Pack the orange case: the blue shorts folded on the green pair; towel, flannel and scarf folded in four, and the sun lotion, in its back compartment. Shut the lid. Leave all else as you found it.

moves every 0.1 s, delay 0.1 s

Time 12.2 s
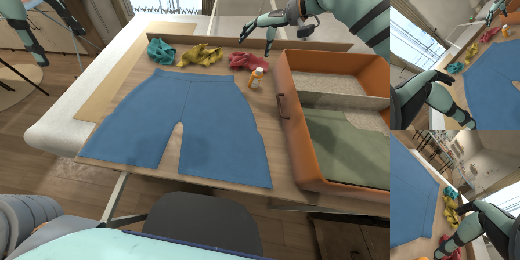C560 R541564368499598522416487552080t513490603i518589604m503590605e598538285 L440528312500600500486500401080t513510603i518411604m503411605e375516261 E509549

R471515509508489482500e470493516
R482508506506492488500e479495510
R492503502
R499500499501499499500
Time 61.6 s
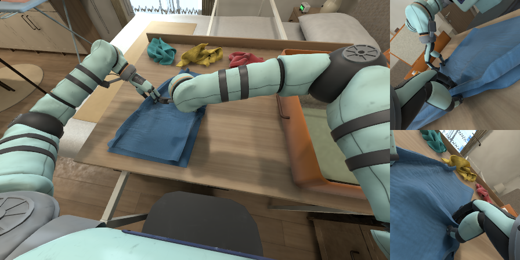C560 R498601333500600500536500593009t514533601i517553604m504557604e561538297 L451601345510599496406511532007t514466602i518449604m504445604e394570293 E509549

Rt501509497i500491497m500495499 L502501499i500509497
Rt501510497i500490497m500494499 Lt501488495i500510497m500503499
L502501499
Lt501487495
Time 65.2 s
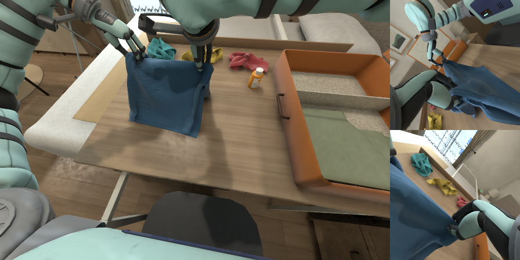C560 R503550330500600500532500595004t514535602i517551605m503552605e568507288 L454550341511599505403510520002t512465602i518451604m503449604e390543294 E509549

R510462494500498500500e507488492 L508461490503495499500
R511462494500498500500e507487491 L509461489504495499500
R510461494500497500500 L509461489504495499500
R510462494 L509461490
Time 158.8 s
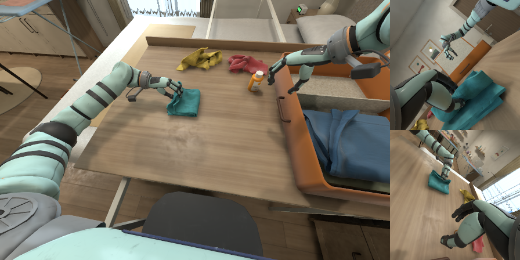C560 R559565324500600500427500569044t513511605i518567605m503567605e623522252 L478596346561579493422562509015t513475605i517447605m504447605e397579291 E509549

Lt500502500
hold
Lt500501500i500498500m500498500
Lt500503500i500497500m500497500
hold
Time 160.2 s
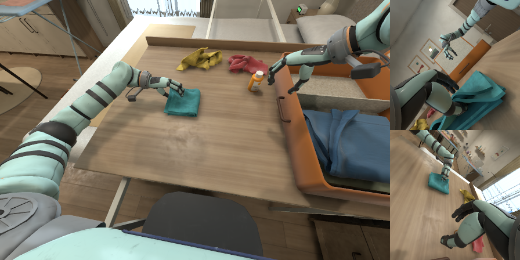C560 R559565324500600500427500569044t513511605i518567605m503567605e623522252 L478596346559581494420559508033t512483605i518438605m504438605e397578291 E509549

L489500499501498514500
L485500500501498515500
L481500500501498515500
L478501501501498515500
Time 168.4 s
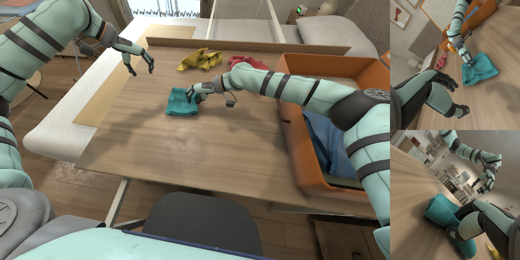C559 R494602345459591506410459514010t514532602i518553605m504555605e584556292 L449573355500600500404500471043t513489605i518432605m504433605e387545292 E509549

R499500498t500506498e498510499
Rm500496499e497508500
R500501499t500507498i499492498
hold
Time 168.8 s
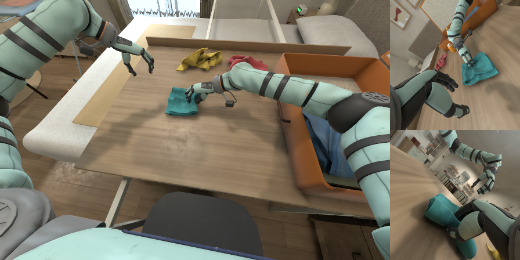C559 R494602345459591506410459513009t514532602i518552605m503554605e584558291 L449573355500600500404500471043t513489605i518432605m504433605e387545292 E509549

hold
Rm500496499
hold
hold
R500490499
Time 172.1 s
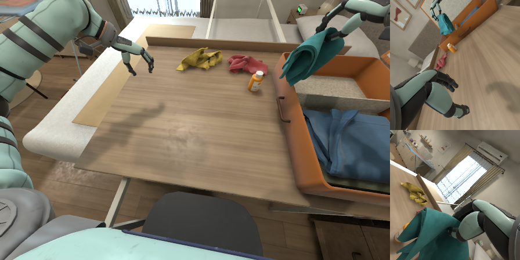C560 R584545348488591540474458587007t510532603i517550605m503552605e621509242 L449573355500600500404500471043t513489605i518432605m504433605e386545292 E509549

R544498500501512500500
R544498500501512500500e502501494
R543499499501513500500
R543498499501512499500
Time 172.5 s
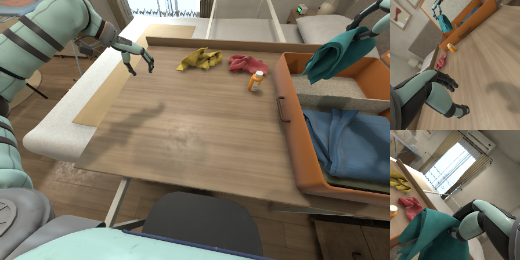C559 R607545348496590543493456590007t510532603i517550605m503552605e624511236 L449573355500600500404500471043t513489605i518432605m504432605e386545292 E509549

R543499500500511499500
R543501500500509499500
R543505499500507498500
R542508498500506498500
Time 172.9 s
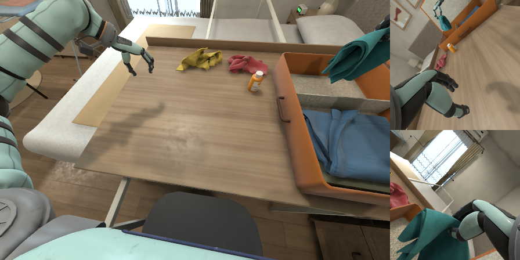C559 R626547348503590543504457590007t510531603i517550605m503552605e625514235 L449573355500600500404500471043t513489605i518432605m504433605e386545292 E509549

R542510499501506498500
R541512499501506498500
R539514498500506498500
R531511499500505498500
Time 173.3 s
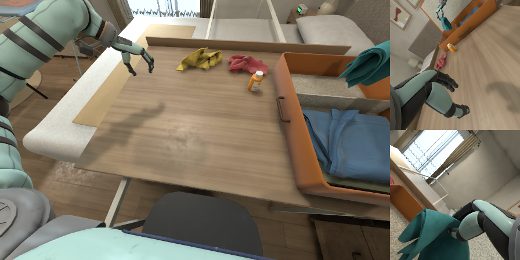C559 R642552348508590543510456589007t509531603i517550605m503552605e626516236 L449573355500600500404500471043t513489605i518432605m504433605e386545292 E509549

R521507499500503498500
R510502499m501496498
hold
R499497498500501500500
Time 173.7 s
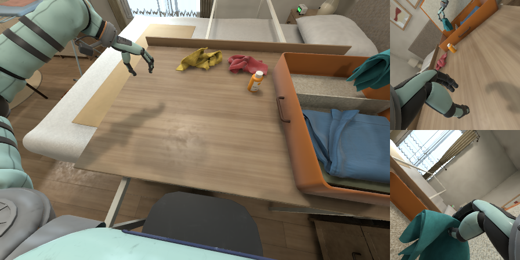C560 R651556348511590543513456589007t509531603i517550605m503552605e626518237 L449573355500600500404500471043t513489605i518432605m504433605e386545292 E509549

hold
hold
hold
hold
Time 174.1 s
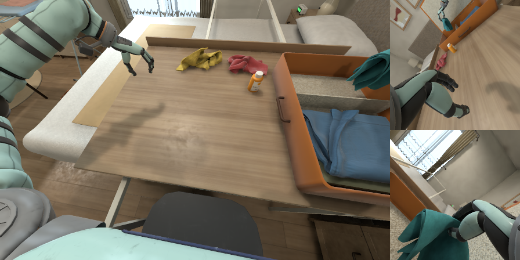C559 R651555348511590543513456589007t510531603i517550605m504552605e626518237 L449573355500600500404500471043t513489605i518432605m504433605e386545292 E509549

R498498499
R497498499e498496504
hold
hold
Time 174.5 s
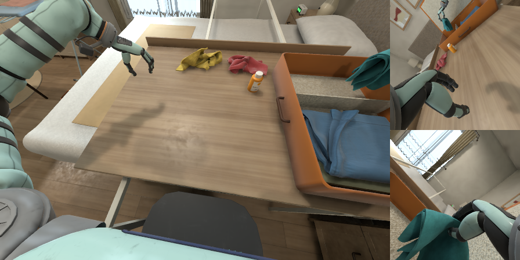C559 R650556348511590543513456589007t510531603i517550605m504552605e626517238 L449573355500600500404500471043t513489605i518432605m504432605e386545292 E509549

hold
hold
hold
hold
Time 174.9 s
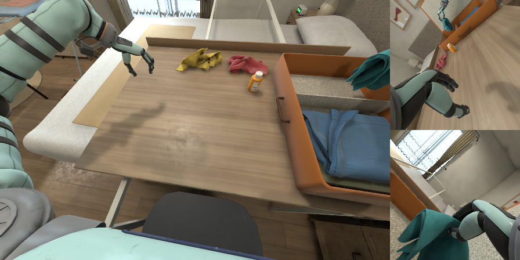C559 R650556348511590543513456589007t510531603i517550605m504552605e626517238 L449573355500600500404500471043t513489605i518432605m504432605e386545292 E509549

hold
E487498
E463494
E440490
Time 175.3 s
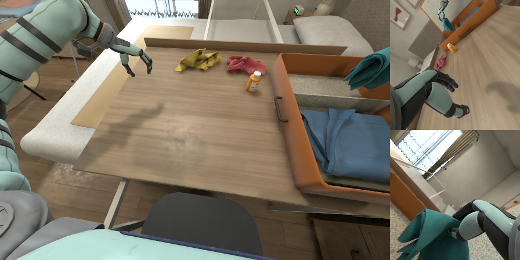C559 R647556352510590543511456589007t510531603i517550605m504552605e626517241 L446573354500600500405500469043t513489605i518432605m504433605e385545289 E507548

E434489
E450491
hold
hold
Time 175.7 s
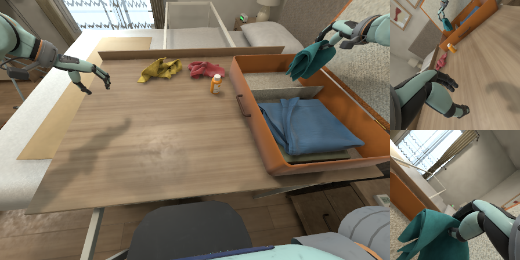C557 R611557385499590544488456589007t510531603i517550605m504552605e619518272 L416574336500600500416500446043t513489605i518432605m504433605e374546257 E492546

hold
hold
hold
hold
R498499503
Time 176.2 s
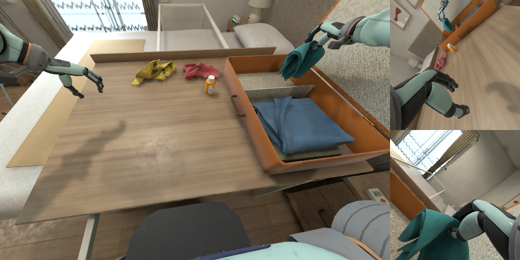C556 R610557386499590544487456589007t510531603i517550605m504552605e618518273 L415574335500600500417500445043t513489605i518432605m504433605e373546256 E491546

R498500508501500500500
R498501513
R497503517501500500500
R497504518
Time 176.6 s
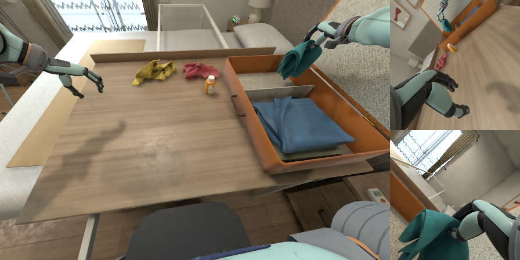C556 R609557390498590544487456589007t510531603i517550605m504552605e616519277 L415574335500600500417500445043t513489605i518432605m504433605e373546256 E491546

R498505517501500500500
R498507515502500500500
R498510514
R498513511502501500500
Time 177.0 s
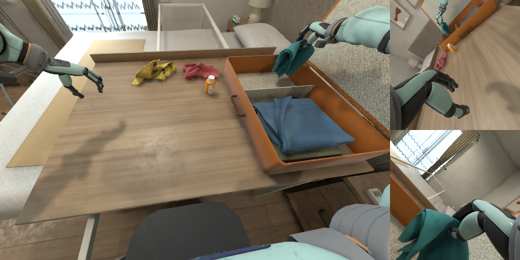C556 R608561399498589546487454588007t510531603i517550605m504552605e612525286 L415574335500600500417500445043t513489605i518432605m504432605e373546256 E491546

R499515507
R500516502501500500500
R499517498
R500518496501500500500
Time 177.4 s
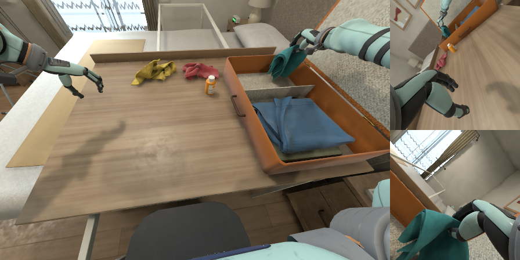C556 R608568402498588547487453588007t510532603i517550605m504552605e611529289 L415574335500600500417500445043t513489605i518432605m504432605e373546255 E491546

R500518494
R500516491499500500500
R500515489497500500500
R501513486497500499500
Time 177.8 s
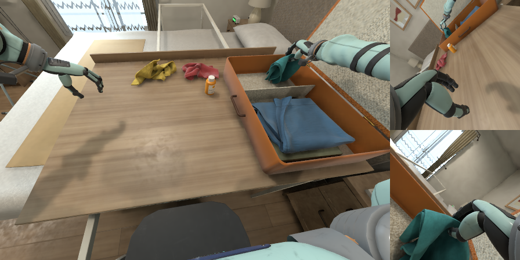C556 R608578400498589546487454588007t510532603i517550605m504552605e613532287 L415574335500600500417500445043t513489605i518432605m504432605e373546256 E491546

R501510485498500499500
R501507486498500500500
R500504490
R501501494499500500500
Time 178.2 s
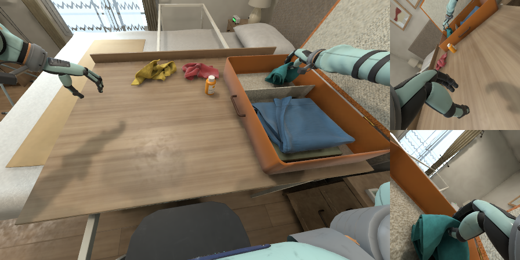C556 R609582395499590544487457589007t510531603i517550605m504552605e614530285 L415574335500600500417500445043t513489605i518432605m504433605e373546256 E491546

hold
hold
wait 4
R499498498
R499498495499500500500
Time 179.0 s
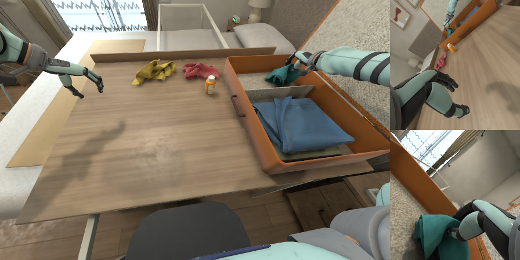C556 R609583394498590543487458590007t510531603i517550605m504552605e615530284 L415574335500600500417500445043t513489605i518432605m504433605e373546256 E491546

R500499491498500499500
R501500487498500499500e499490497
R501502485497500500500
R502503484496500500500
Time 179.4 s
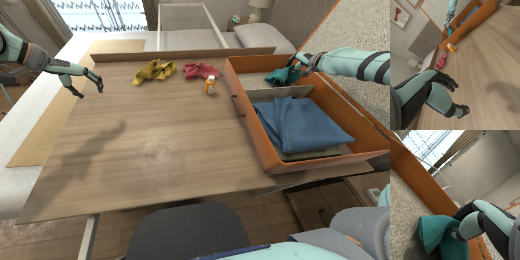C557 R609583390499592540486460591007t510531603i517550605m504552605e616526282 L415574335500600500417500445043t513489605i518432605m504432605e373546256 E491546

R502505485495500499500
R501507486494500499500
R500508487493500499500
R501509489492500499500
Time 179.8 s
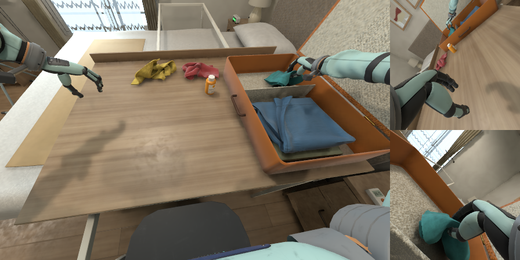C557 R610586384500594534486466593007t510531603i517549605m504551605e616524280 L415573335500600500417500445043t513489605i518432605m504433605e373546256 E491546

R501510491492500499500
R500509494494500499500i500493498
R500505496496501499500
R500502497497501499500
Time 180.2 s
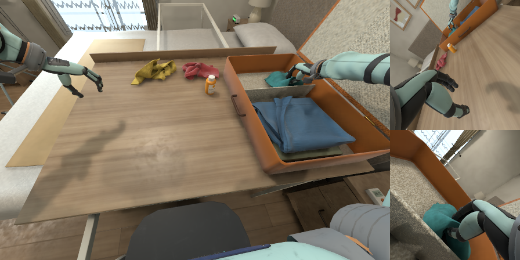C557 R611591380501597524485477596007t510531603i517549604m504551604e616524281 L415573335500600500417500445043t513489605i518432605m504432605e373546256 E491546

R499499498
hold
hold
R499499499
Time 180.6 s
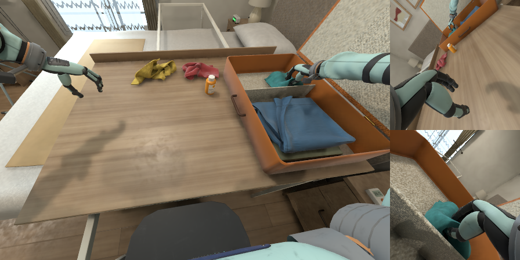C557 R611592380502598521486479597007t510530603i518549605m504551604e615524281 L415573335500600500417500445043t513489605i518432605m504432605e373546256 E491546

hold
R499500499499500500500m500497499
R499500500
Rt503507498i500496499m500498500
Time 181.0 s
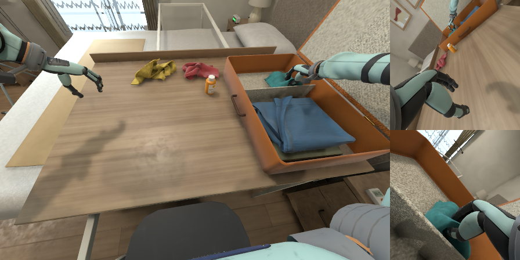C557 R611593380502598520486480597007t510530603i518549605m504551604e615524282 L415573335500600500417500445043t513489605i518432605m504433605e373546256 E491546

R500499499499500500500t503499500i500502500m500501500
Rt502493501i500507501m500505501
R500498499t502495501i500504501m499503501
R500497499t502491500i500509500m499508500
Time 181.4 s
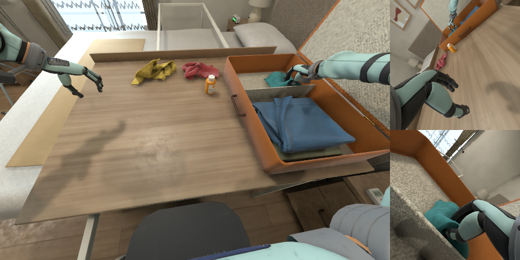C557 R611593380502598519486481597015t512526604i518553605m504554605e615524282 L415573335500600500417500445043t513489605i518432605m504433605e373546256 E491546

R499496498499500500500t501496500i500503500m500502500
R499491498t500494500i500507500m500506500
R500485498t500498500i500502500m500502500
R500476497t500496500i500504500m500504500
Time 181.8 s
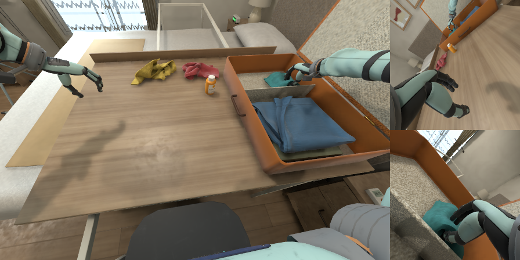C557 R611590380502598518486482597029t513519604i518560606m503560605e615523281 L415573335500600500417500445043t513489605i518432605m504433605e373546255 E491546

R499468497t500498500i500501500m500502500e504496493
R498465496t500498500i500502500m500502500
R498465495502500500500
R495466494503500500500t500499500m500501500
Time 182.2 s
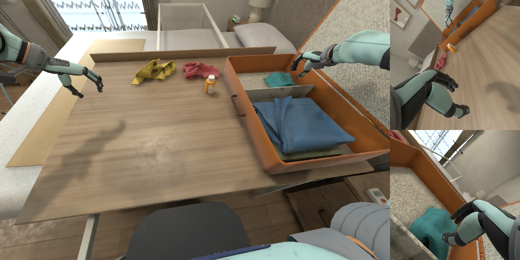C557 R611578379502598519486482597033t513517604i518562606m503562605e617521278 L415574335500600500417500445043t513489605i518432605m504432605e373546256 E491546

R491467492503500500500t500499500
R487468491
R486469491502500501500
R488476492502500501500
